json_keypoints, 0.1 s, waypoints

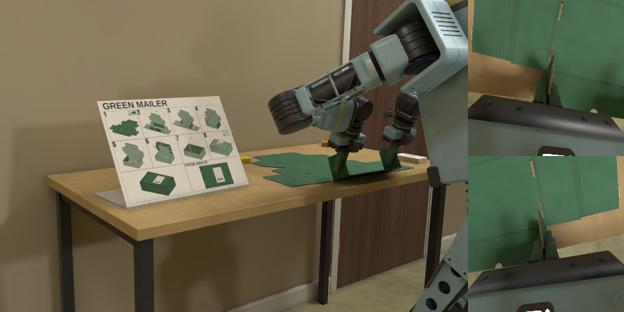R 386 -120 51, 31 -1 -95, 1 -100 1, 2. L 388 123 47, 30 1 -95, -1 -100 -2, 2. Base. Camera -762 1293 379, 82 -55 -18, -56 -83 1
{"right": {"points": [348.7, -119.2, 165.0, 386.0, -108.9, 50.9, 386.2, -131.2, 51.1]}, "left": {"points": [352.1, 121.6, 161.4, 388.2, 112.2, 46.8, 388.4, 134.6, 47.2]}, "base": [0.0, 0.0, 0.000]}

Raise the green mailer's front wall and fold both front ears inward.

{"right": {"points": [419.0, -120.5, 162.5, 405.7, -111.3, 43.2, 405.9, -131.7, 43.3]}, "left": {"points": [423.4, 121.4, 163.1, 407.9, 113.0, 44.0, 408.0, 133.0, 44.3]}, "base": [0.0, -0.1, 0.000]}
